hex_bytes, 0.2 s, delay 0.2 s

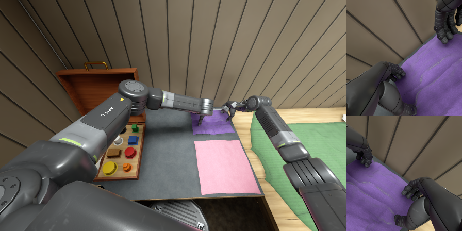R 315 566 493, -15 99 -2, -16 -1 99, 50, tips 15 14 124, 21 79 125, 4 79 125, -12 80 121, -28 82 109. L 153 577 484, -1 100 1, -2 1 -100, 77, tips 15 -1 125, 21 -94 126, 4 -93 126, -13 -92 122, -28 -94 107. Base. Head 18 48. Camera 1428, 0 75 66, 100 1 0

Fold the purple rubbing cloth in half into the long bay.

8008008008008008007B58008008008008008008008008008008008008008008008008008008008008000008008008008008008008008008008007EC802800800800800800800800800
